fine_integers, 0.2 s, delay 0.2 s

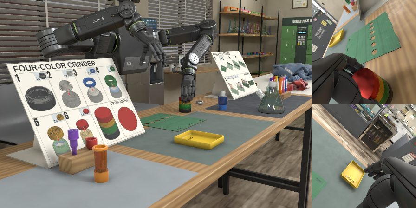R 456 -340 248, 0 0 -100, 100 0 0, 81, tips 13 -10 103, 18 89 104, 3 89 105, -11 90 102, -24 88 86. L 377 34 56, 0 0 -100, -39 92 0, 52, tips 12 -8 104, 18 -73 105, 3 -73 105, -11 -67 103, -23 -69 92. Base. Camera 1130 -1302 319, -56 81 -18, 83 56 0
45569,-33968,24810,-22203,-22201,4,8060,1254,-1029,10331,1775,8899,10427,330,8948,10526,-1055,8990,10218,-2367,8784,8576,37734,3383,5628,-6321,30747,-46,5240,1224,-786,10423,1789,-7263,10492,299,-7310,10525,-1057,-6709,10251,-2290,-6873,9183,0,0,0

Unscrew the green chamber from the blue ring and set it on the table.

45593,-33981,24790,-22198,-22198,11,8060,1253,-1026,10332,1776,8898,10428,330,8947,10526,-1056,8989,10218,-2367,8783,8577,37681,3476,4772,-7120,30570,-29,3740,1433,-3489,9921,1689,-5563,10392,399,-6510,10425,-1055,-6392,10151,-2290,-6773,9183,1,1,0
